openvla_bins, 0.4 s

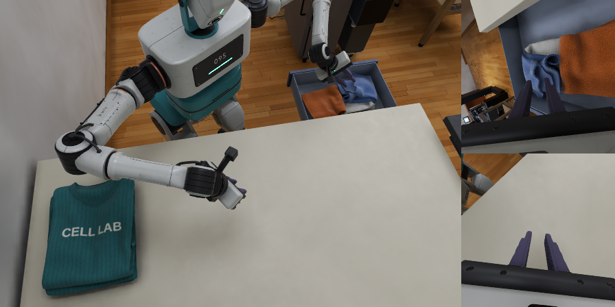R 19 100 939, 33 16 93, 68 65 -35, 30. L 493 -302 1355, 67 24 70, -72 43 54, 28. Base. Camera 1871, -2 -46 -89

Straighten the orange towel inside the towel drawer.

128 128 128 128 128 128 60 123 134 125 104 122 103 49 128 128 128
